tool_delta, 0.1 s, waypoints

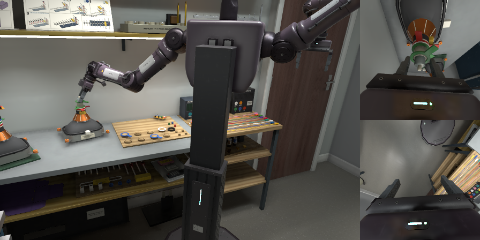R 617 155 1144, 0 100 0, -84 0 55, 110. L -585 423 1402, -45 87 -22, 44 1 -90, 52. Base. Camera 661, 1 36 93, 100 -3 0

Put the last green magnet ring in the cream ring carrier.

R500498500500501499500 L512503518500500502490 B500500500
